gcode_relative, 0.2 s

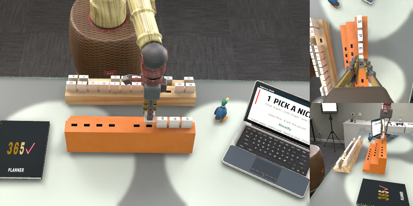R 722 132 203, -1 -1 -100, 100 -6 0, 15. Camera 1821 -1 1590, -63 9 -77, 8 100 4

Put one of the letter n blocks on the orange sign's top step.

G91 G1 X-0.8 Y-0.3 Z-9.1 A0.0 B0.0 C0.0 S7.9
